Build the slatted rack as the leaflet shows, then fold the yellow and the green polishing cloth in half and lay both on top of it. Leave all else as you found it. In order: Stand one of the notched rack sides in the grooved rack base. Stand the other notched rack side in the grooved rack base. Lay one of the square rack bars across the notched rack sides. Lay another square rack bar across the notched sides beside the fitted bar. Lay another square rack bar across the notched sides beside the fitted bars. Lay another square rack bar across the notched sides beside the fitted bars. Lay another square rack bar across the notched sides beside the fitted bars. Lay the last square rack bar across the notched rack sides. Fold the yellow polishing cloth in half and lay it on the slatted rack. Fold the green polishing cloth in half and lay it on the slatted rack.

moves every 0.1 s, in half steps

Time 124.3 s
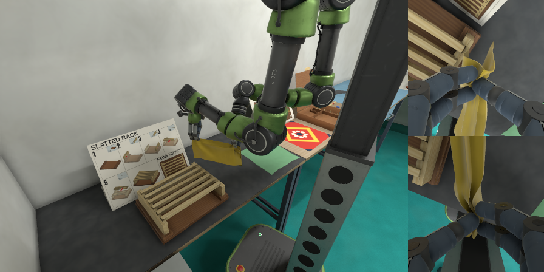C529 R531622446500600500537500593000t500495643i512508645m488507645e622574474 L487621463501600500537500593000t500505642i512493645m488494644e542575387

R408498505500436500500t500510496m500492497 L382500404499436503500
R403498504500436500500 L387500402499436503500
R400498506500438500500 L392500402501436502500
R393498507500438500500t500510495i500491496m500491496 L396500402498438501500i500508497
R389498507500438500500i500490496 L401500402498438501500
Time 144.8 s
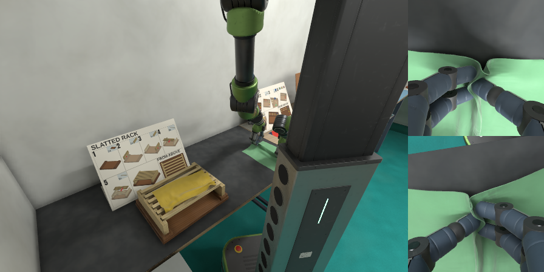C529 R603669488497600498418497443000t500496642i512508645m488507645e646574426 L576669527497600498582503557000t500504642i512492644m488493645e536571447

R500388496i500491496m500492497 L498386496
R498378496505500496500t500508496i500490496 L498376496502500495500m500509497
R499374498 L499372498
R499372498 L499372498501500497500
R499370498 L499372498i500508497
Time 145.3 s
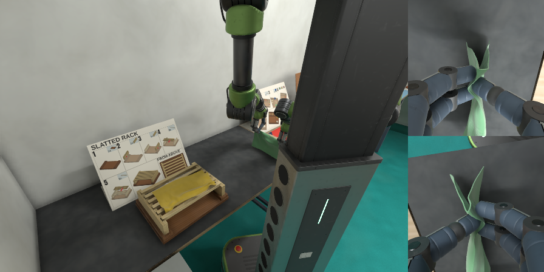C529 R603649488499600500418500443000t500496642i512508645m488507645e652572421 L576649526500600500582500557000t500504642i512492644m488493645e532573437

R499370498 L498372496t500492496
R501380497 L498380496
R501396497 L498394496
R501422497 L498422496
R499452498 L499452498
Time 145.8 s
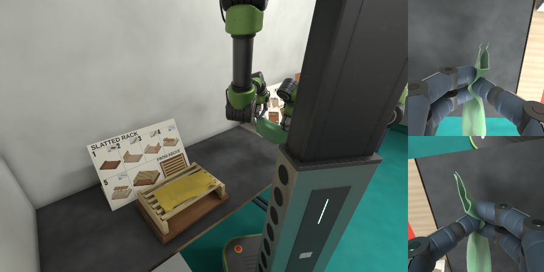C529 R603626488499600501418500443000t500496642i512508645m488507645e653572420 L576626526500600501582499557000t500504642i512492645m488493645e531574435

hold
hold
hold
hold
hold
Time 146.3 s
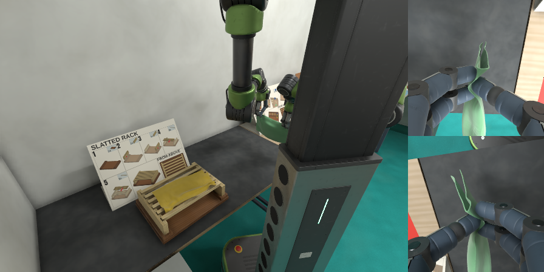C529 R603621488500600500418500443000t500496642i512508645m488507645e653572420 L576622526500600500582500557000t500504642i512492645m488493645e531574435

hold
hold
R499500498 L499500498
hold
hold
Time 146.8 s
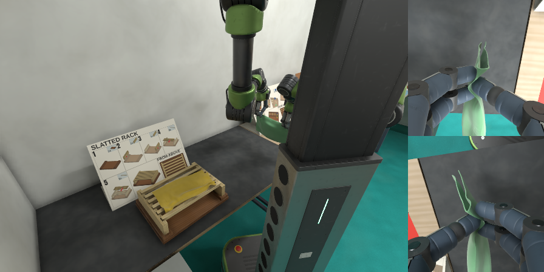C529 R603622488500600500418500443000t500496642i512508645m488507645e653572420 L576622526500600500582500557000t500504642i512492645m488493645e531574435

B499500503
B498500510
R498500496 B495499522
B493499534
L498498496 B490499546
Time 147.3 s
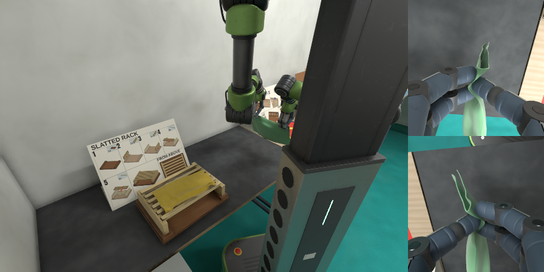C529 R598622487500600500422500437000t500496642i512508645m488507645e653572422 L568622523500600500578500562000t500504642i512492645m488493645e531574431

B488498556
B486498565
B485497572
B484497577
B482497581
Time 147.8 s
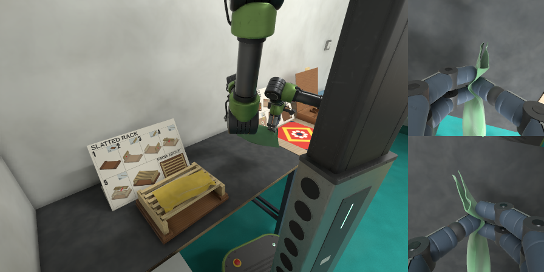C529 R581622480500600500440500420000t500496642i512508645m488507645e650572431 L543622509500600500560500580000t500504642i512492645m488493645e529574411

B482497583
B482497582
B483497580
Rt500509496 B484497576
B485497571
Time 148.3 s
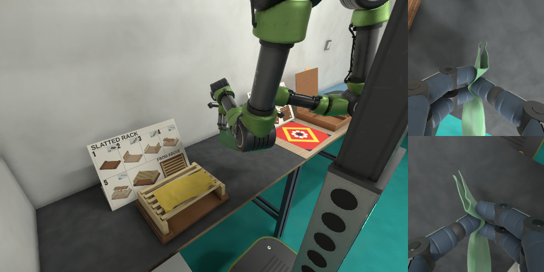C529 R564622468500600500465500406000t500496642i512508645m488507645e644572441 L519622485500600500536500593000t500504642i512492645m488493645e534574387

B487498563
B489499555
B491499544
B493499533
B495499521
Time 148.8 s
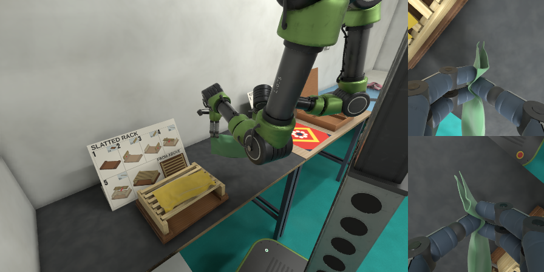C529 R556622460500600500480500402000t500496642i512508645m488507645e639572446 L509622469500600500520500598000t500504642i512492645m488493645e540574373

hold
hold
hold
hold
hold
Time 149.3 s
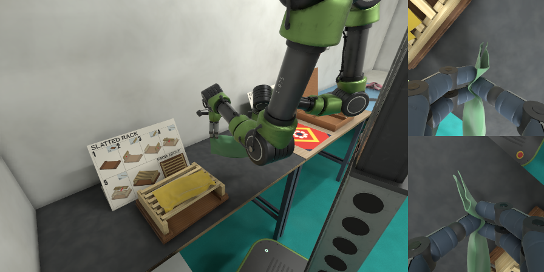C529 R555622459500600500482500402000t500496642i512508645m488507645e638572446 L509622468500600500519500598000t500504642i512492645m488493645e541574372

hold
hold
hold
hold
hold
R475498498500492500500 L474498486500492500500
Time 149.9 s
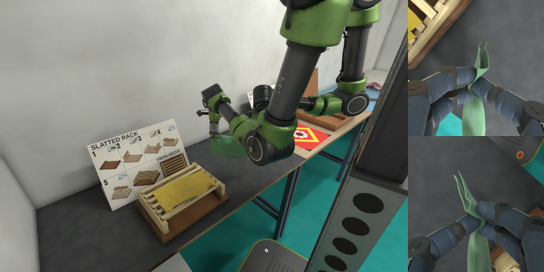C529 R555622459499600500482500402000t500496642i512508645m488507645e638572446 L509622468500600500519500598000t500504642i512492645m488493645e541574372

R448498497500484500500 L445498470500484500500
R415498497500474500500 L410498453500474500500
R393498496500466500500 L388498441500466500500
R378498496500462500500 L375498434500462500500
R371498497500460500500 L372498431500460500500
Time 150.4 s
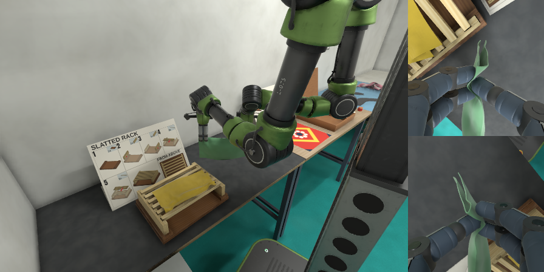C529 R540622459500600500498500400000t500496642i512508645m488507645e626574445 L493622460500600500503500600000t500504642i512492645m488494645e539574370

R369498496502460499500 L374498430500460500500
R369496496503460501500 L376496431498460501500
R367496497501460502500 L378496430499460503500
R364496496501460502500 L379496432499460503500
R362496497499460503500 L379498432499460503500
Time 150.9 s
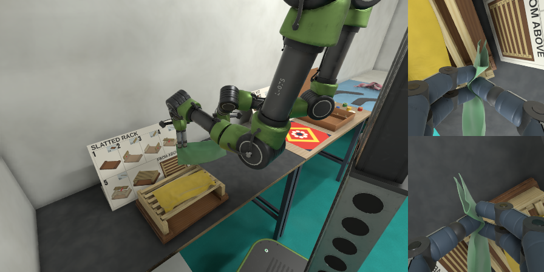C529 R517622458501600500522500403000t500496642i512508645m488507645e604574444 L471621448501600500479500598000t500504642i512492645m488494645e535573370

R361496495501460502500 L382498433500460500500
R360496496501460502500 L383498432500460500500
R359496494500460500500 L386496433498460501500
R356496493501460502500 L389496434499460503500
R359496494499462503500 L393496439499462503500
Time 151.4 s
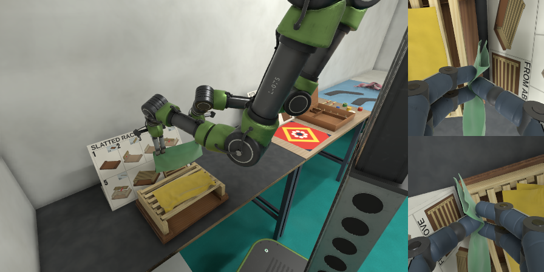C529 R486621457501600500550500413000t500496642i512508645m488507645e581569444 L445621434501600500451500587000t500504642i512492645m488494645e526572371

R376496493499466503500 L407496446499466503500
R401496495499472503500 L426496457501472502500
R437496496 L454496472500482500500
hold
L494496496498496501500
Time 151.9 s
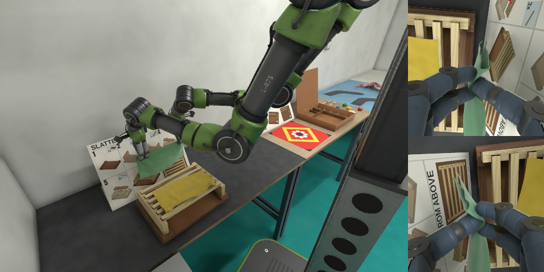C529 R468621456500600500564500423000t500496642i512508645m488507645e565561444 L431621426501600501437500578000t500504642i512492645m488494645e519569372

hold
hold
hold
hold
hold
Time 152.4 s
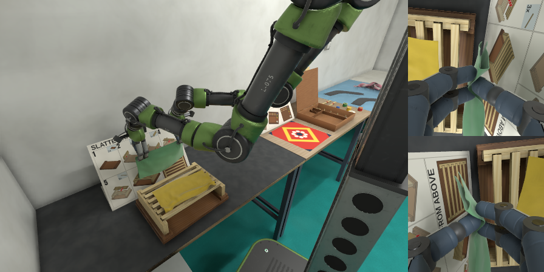C529 R467621456500600500564500423000t500496642i512508645m488507645e565561444 L431621426500600500436500577000t500504642i512492645m488494645e519569372

hold
hold
R505498502
hold
hold
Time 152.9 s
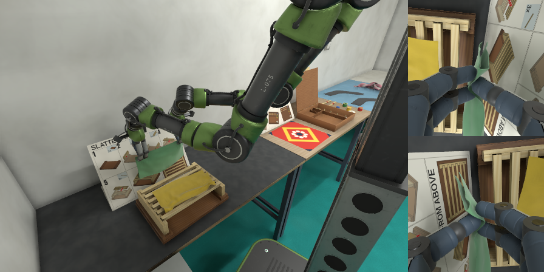C529 R467621456500600500564500423000t500496642i512508645m488507645e565561444 L431621426500600500436500577000t500504642i512492645m488494645e519569372

R503498501 L503498501
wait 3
R512518492 L515518493
R523538483 L524538485
R536560473 L534558474
R542566466 L539564465501500502500
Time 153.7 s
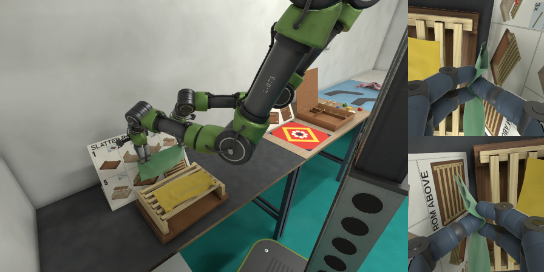C529 R469625455500600500564500423000t500496642i512508645m488507645e567562443 L433626424500600500436500577000t500504642i512492645m488494645e522570371

R546566457 L546564455
R548560452 L549560449
R552556446 L552556446
R553552443 L551554444
R553552443 L552554441
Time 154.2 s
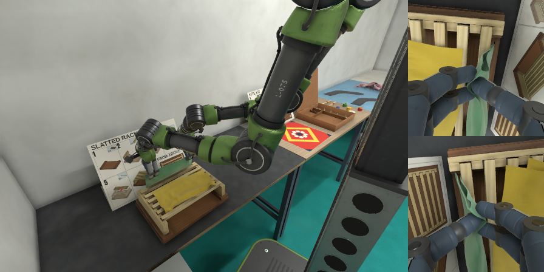C529 R478638445500600500564500423000t500496642i512508645m488507645e574566440 L442638415500600500436500577000t500504642i512492645m488494645e532573365

R553552443 L553552443
R553550443 L553550443
R551544444 L549544445
R548534447 L547534448
R542524452t500508496 L542524452
